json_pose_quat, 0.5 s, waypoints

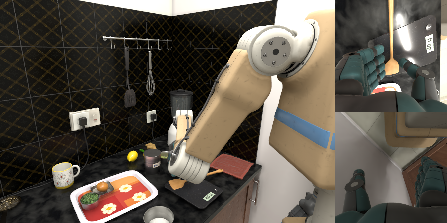R 278 -190 672, 0 0 -100, 0 100 0, 156, tips 0 -96 181, 43 93 184, 14 93 184, -14 93 184, -43 93 184. L 390 381 907, -5 -3 -100, -91 -42 6, 40, tips 0 35 180, 43 -31 183, 14 -31 183, -14 -31 183, -43 -31 183. Camera -463 468 1451, 96 -1 -28, -1 -100 0
{"right": {"position": [0.278, -0.190, 0.672], "rotation": [0.001, 0.000, -1.000, 0.001], "gripper": 0.156, "thumb": [0.000, -0.096, 0.181], "index": [0.043, 0.093, 0.184], "middle": [0.014, 0.093, 0.184], "ring": [-0.014, 0.093, 0.184], "little": [-0.043, 0.093, 0.184]}, "left": {"position": [0.390, 0.381, 0.907], "rotation": [0.028, 0.842, -0.539, -0.014], "gripper": 0.040, "thumb": [0.000, 0.035, 0.180], "index": [0.043, -0.031, 0.183], "middle": [0.014, -0.031, 0.183], "ring": [-0.014, -0.031, 0.183], "little": [-0.043, -0.031, 0.183]}}

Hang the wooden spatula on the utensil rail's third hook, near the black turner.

{"right": {"rotation": [0.000, 0.000, -1.000, 0.001]}, "left": {"position": [0.431, 0.302, 0.904], "rotation": [0.075, 0.838, -0.539, -0.046], "gripper": 0.027, "thumb": [0.000, 0.028, 0.181], "index": [0.043, -0.025, 0.184], "middle": [0.014, -0.025, 0.184], "ring": [-0.014, -0.025, 0.184], "little": [-0.043, -0.025, 0.184]}}
